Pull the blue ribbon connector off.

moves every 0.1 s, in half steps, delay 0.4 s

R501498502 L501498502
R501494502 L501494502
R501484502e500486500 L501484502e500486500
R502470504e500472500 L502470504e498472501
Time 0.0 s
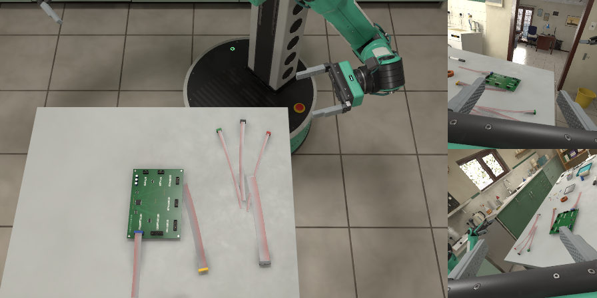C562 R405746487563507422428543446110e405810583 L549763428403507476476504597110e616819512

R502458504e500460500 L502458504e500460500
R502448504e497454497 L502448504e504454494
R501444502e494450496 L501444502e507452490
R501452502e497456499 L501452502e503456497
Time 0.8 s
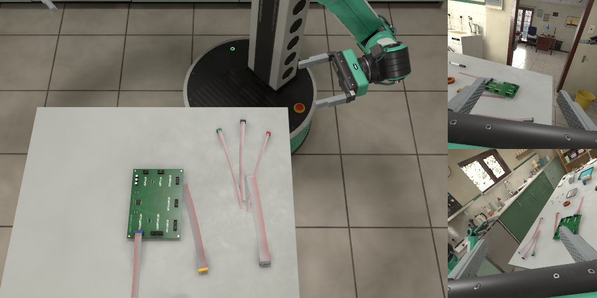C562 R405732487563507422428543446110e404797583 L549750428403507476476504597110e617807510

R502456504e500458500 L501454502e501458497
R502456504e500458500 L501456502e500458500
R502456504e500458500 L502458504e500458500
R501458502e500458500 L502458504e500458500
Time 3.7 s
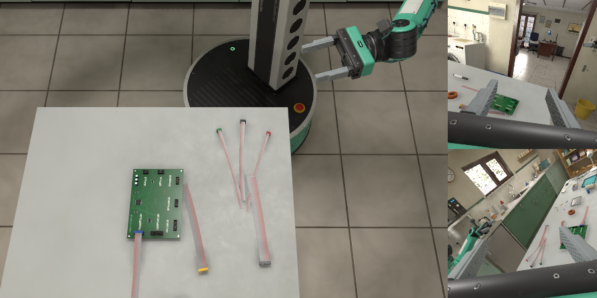C562 R405711487563507422428543446110e405775583 L544731425404501470470501596071e635766518

L431556452505476511500
L443548460505480506500
L452538467503484503500
L458532470503486503500
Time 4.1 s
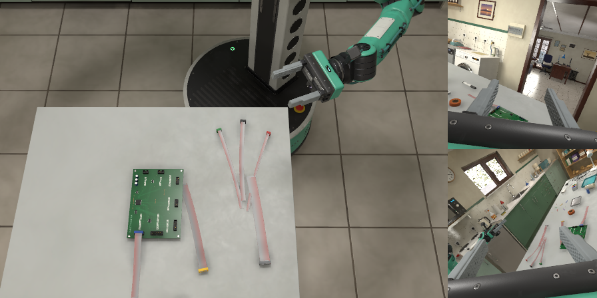C562 R405711487563507422428543446110e405775583 L528742413412486454455492589071e625777512

L457534471505486502500e570398353
L453540468506484499500
L450546461507480497500
L438546455509476496500
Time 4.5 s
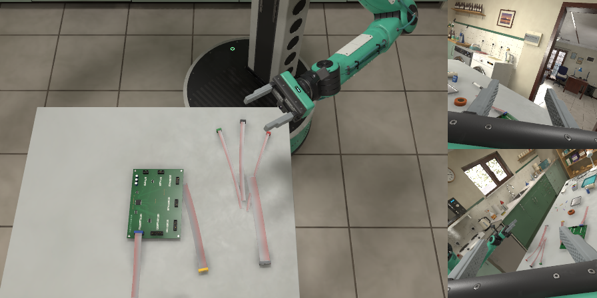C562 R405711487563507422428543446110e405775583 L516751405420483442444487581071e626775498

L427548449512474492500
L421550445515472489500
L418548444517472488500
L416544445519472485500
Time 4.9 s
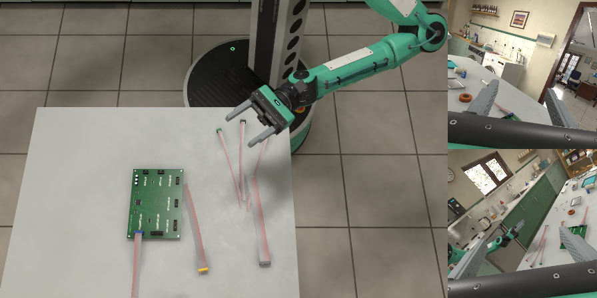C562 R405711487563507422428543446110e405775583 L505759397428486432434483573071e628764470

L418538449521474484500e374552453
L422536452523474483500e369552466
L423536455525476482500
L427536458527478481500
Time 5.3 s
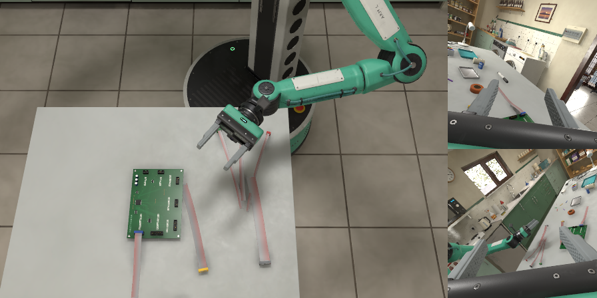C562 R405711487563507422428543446110e405775583 L489770385443499418419482556071e607772453

L431536458528478483500
L436540460529480483500
L438542464530480484500
L441544465530482484500e364512510
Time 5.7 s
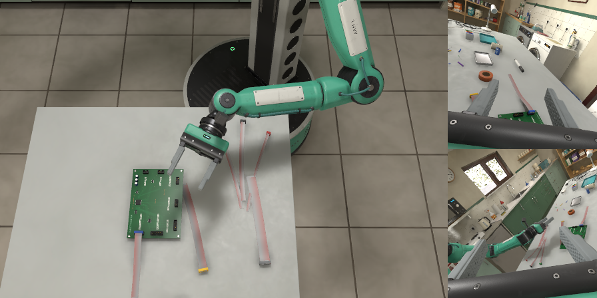C562 R405711487563507422428543446110e405775584 L472779374461519410408485537071e580781446

L442548469531482486500e357514529
L446554472534484487500e358506535
L452558475534484487500e361492531
L461560480533486490500e372480528
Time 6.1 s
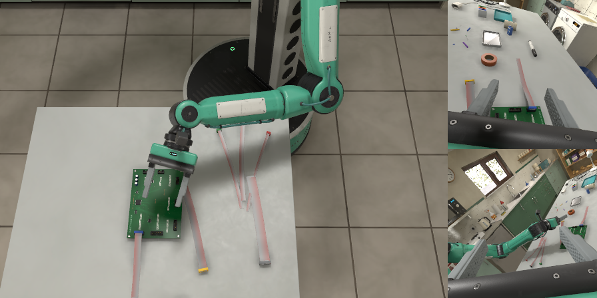C562 R405711487563507422428543446110e405775584 L459788365478541412402491520071e554783445

L467558484530488493500e386472524
L478546490524490496500e413472517
L487528495514494498500e444478507
L497512497506496499500e472486501
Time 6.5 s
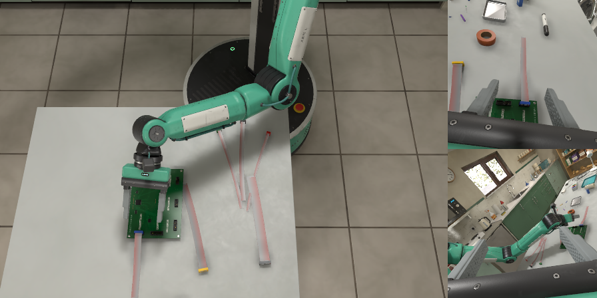C562 R405711487563507422428543446110e405775584 L448799358493563423400497507071e527782451

L502504499502498499500
hold
hold
hold
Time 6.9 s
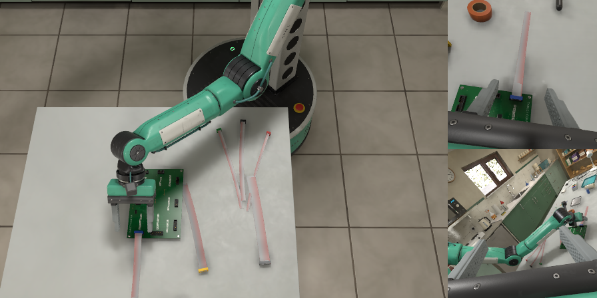C562 R405711487563507422428543446110e405775584 L443808356499574433400500501071e514778454

hold
L503496503
L505496502
hold
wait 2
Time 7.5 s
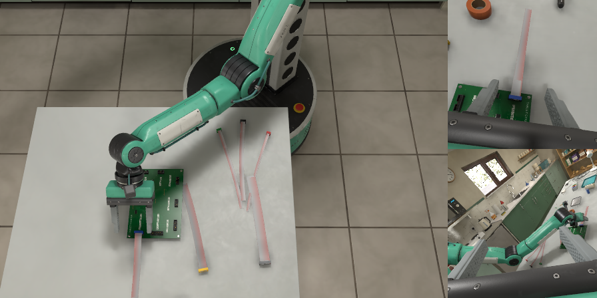C562 R405711487563507422428543446110e405775584 L443808356499575433400500501071e514778454

L505506502500502500460
L508514503e496504511
L510522502e491506515
L506522504e487504515
L505520502e488502512
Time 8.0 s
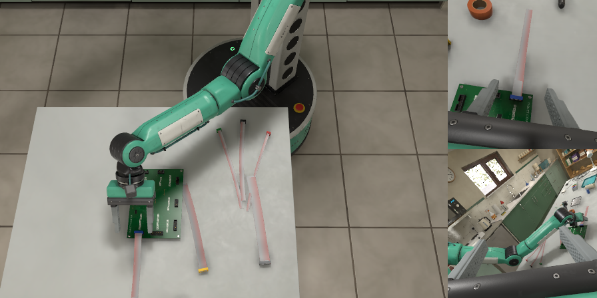C562 R405711487563507422428543446110e405775584 L443808356499575433400500501071e515779454

L503516503e487498510
L503508501e486496508
L503502501e485496507
L501500502
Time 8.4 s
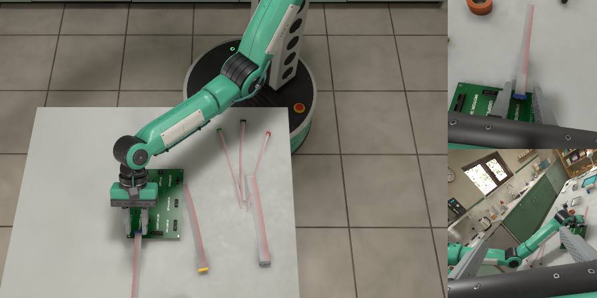C562 R405711487563507422428543446110e405775584 L445813356499575433400500502031e513780457

hold
hold
L503498501500500500469
hold
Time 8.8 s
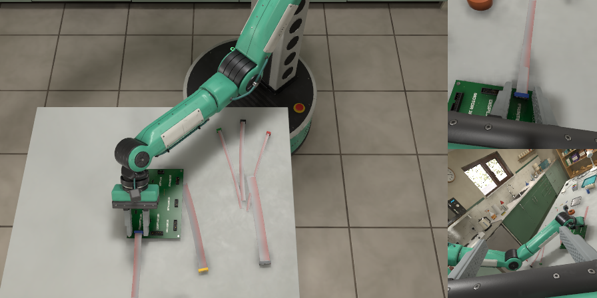C562 R405711487563507422428543446110e405775584 L445815356499575433400500502031e511781460

hold
hold
hold
hold
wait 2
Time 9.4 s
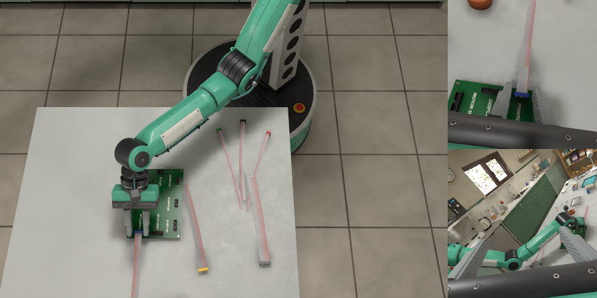C562 R405711487563507422428543446110e405775584 L445815357499575433400500502022e512781460

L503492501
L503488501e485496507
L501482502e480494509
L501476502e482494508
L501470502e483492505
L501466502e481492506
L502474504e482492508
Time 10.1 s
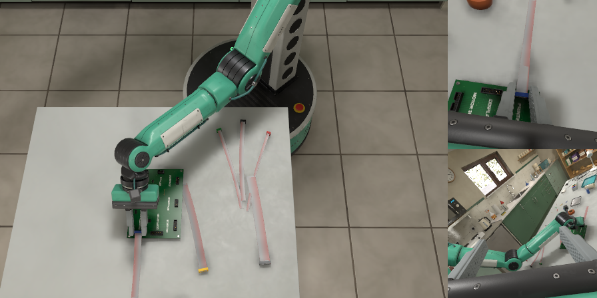C562 R405711487563507422428544446110e405775584 L445815357499575434400500502021e510781461

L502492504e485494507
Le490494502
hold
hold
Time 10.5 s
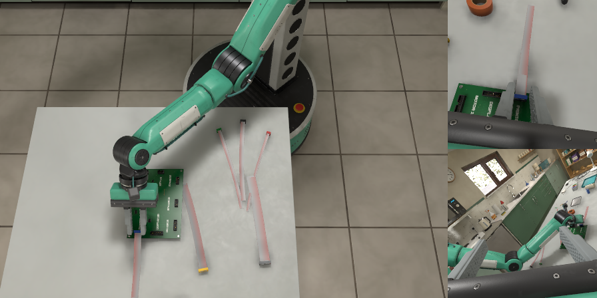C562 R405711488563507422428543446110e405775584 L445810356499575433400500502023e507780463

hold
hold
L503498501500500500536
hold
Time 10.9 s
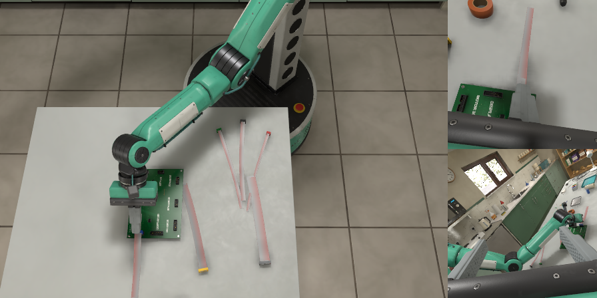C562 R405711487563507422428543446110e405775584 L445810356499575433400500502000e506780464

hold
hold
hold
hold
hold
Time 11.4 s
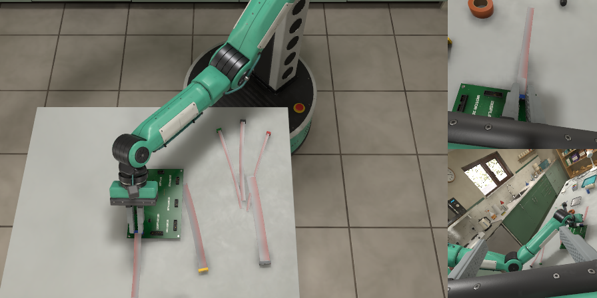C562 R405711487563507422428543446110e405775584 L445810356499575433400500502032e506780464

hold
L501506502500500500496
L503516501
L503520501
L503518501
L503514501
L503508501
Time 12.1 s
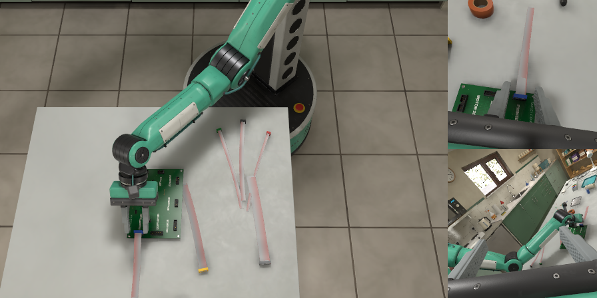C562 R405711487563507422428543446110e405775584 L445811356499575434400500502032e506780464

hold
hold
L501498502500498500468
hold
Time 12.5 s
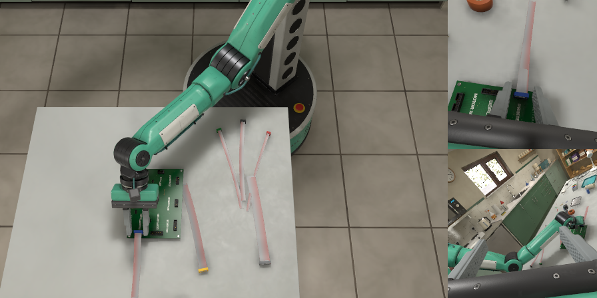C562 R405711487563507422428543446110e405775584 L445815356499575434400500502032e506780464

L503498501500500500500
hold
hold
hold
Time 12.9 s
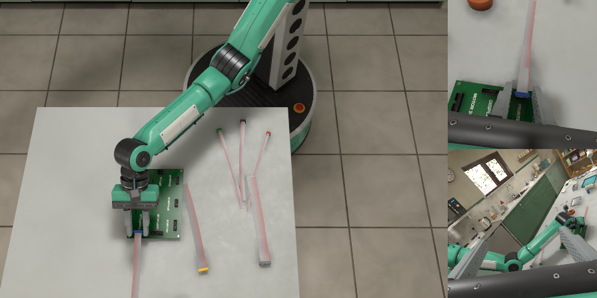C562 R405711487563507422428543446110e405775584 L445815356500575433400500501022e506780464

L503494501
L503492501
L503488501
L503482501
L503476501
L502482504
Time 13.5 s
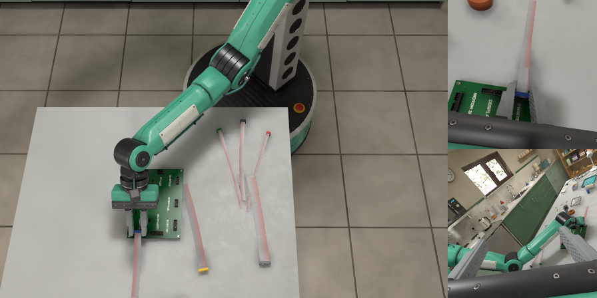C562 R405711487563507422428544446110e405775584 L445815356499575434400500501021e506780464

L501488502
L500490500
L500490500
L501494502
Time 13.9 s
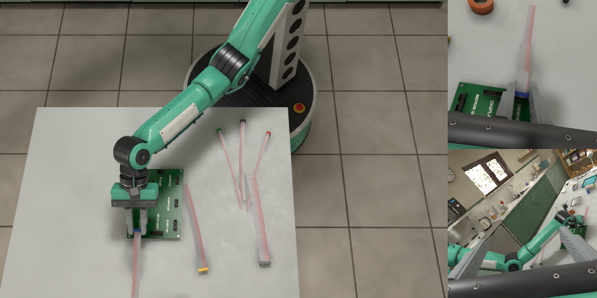C562 R405711487563507422428543446110e405775584 L445811356499575433400500501021e506780464

hold
hold
L502498490
L503498477
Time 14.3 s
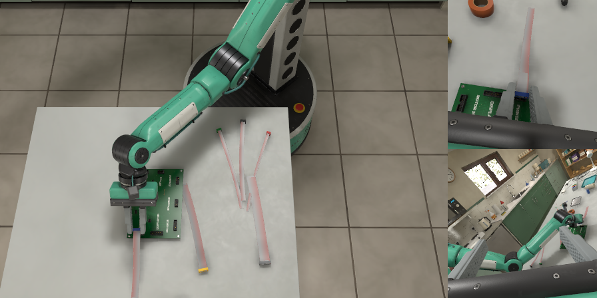C562 R405711487563507422428543446110e405775584 L445810356499575434400500501021e505779464

L503500462
L502508455
L502524464e483470472
L502538479e487480486
L500536496e494488492
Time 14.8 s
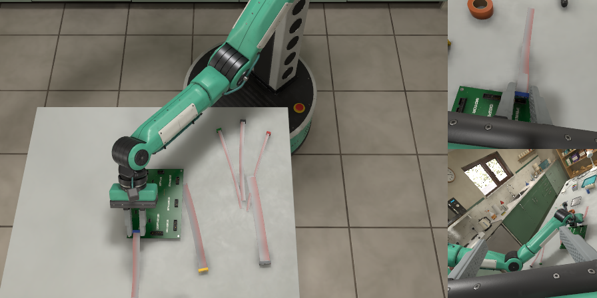C562 R405711487563507422428543446110e405775584 L445810353499575433400500501021e505777461

L503524501
L502512504
L503506501
hold
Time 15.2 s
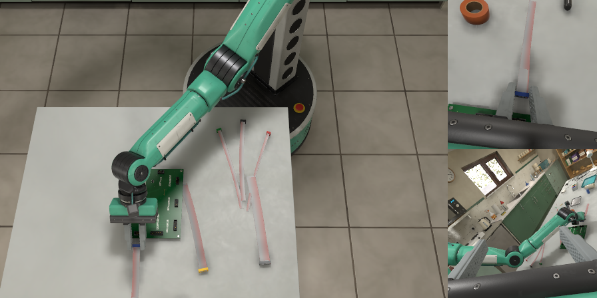C562 R405711487563507422428543446110e405775584 L445816346499575434400500501021e503773457

hold
hold
L503500501500500500512
hold
